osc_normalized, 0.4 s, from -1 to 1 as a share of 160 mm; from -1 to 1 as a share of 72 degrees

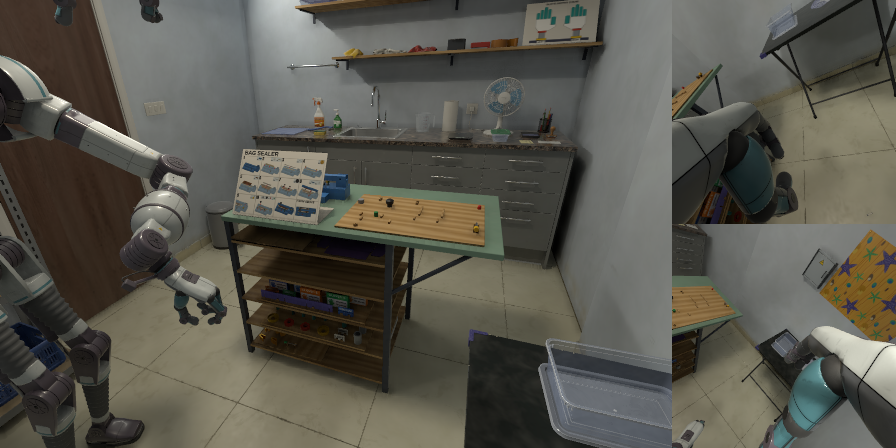R 650 -221 1495, 0 0 -100, 100 0 0, 119, tips 21 -14 152, 30 130 154, 6 130 155. L 627 -118 781, -1 1 -100, -100 -4 1, 12, tips 24 -34 133, 26 -79 135, 9 -55 93. Base. Camera 1022 -844 1395, -3 91 -41, 100 2 -4

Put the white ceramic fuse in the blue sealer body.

[0.000, 0.000, 0.000, 0.000, 0.000, 0.000, -1.00, 0.000, 0.000, 0.000, 0.000, 0.000, 0.000, 0.000, 0.000, 0.000, -0.048, -0.248, -0.623, 0.000, -0.001, 0.011, 0.83, 0.000, -0.010, 0.001, 0.001, -0.006, 0.002, 0.000, 0.007, 0.000, 0.000, 0.000, 0.000]
